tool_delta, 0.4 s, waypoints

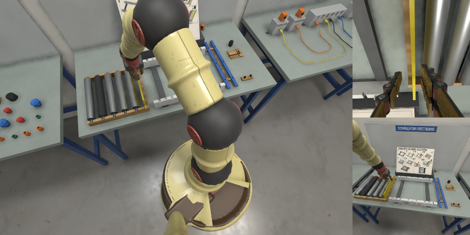R -227 758 661, -12 92 38, -95 0 -30, 36. Base. Camera 903, 0 90 44, 100 0 0

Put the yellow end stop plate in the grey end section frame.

R531505549500500501500
